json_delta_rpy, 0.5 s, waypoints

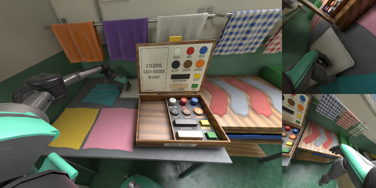R 403 -377 339, 0 0 -100, 100 0 0, 96, tips 15 -12 123, 21 106 124, 4 106 125, -13 107 122, -28 104 102. L 593 435 19, 11 9 -99, -46 89 2, 33, tips 15 -17 125, 21 -63 124, 4 -68 125, -13 -62 122, -28 -64 109. Base. Head 26 35. Camera 137 38 492, 65 36 -67, 43 -90 -6

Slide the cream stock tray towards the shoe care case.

{"right": {"position": {"x": 0.9, "y": -0.3, "z": -0.4}}, "left": {"position": {"x": 6.7, "y": -14.8, "z": -2.2}, "rotation": {"roll": 0.5, "pitch": 0.2, "yaw": -0.5}, "grip": 0.19, "thumb": {"thumb_x": -0.3, "thumb_y": -5.8, "thumb_z": -1.0}, "index": {"index_x": 0.2, "index_y": -3.1, "index_z": 1.0}, "middle": {"middle_x": 0.0, "middle_y": 0.1, "middle_z": 0.0}, "ring": {"ring_x": 0.0, "ring_y": 0.1, "ring_z": 0.0}, "little": {"little_x": 0.2, "little_y": -0.8, "little_z": 0.0}}}
